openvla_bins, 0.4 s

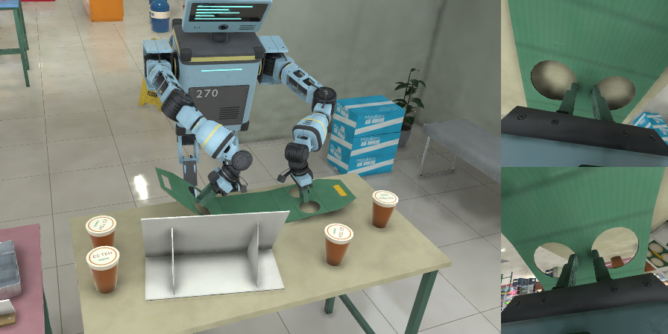R -177 119 1775, -71 69 16, 30 50 -82, 28. L 209 116 1916, 18 81 55, -30 -49 82, 28. Base. Camera 1073, 6 -86 -50

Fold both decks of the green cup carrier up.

116 144 132 143 155 85 55 128 128 128 128 128 128 54 128 128 128
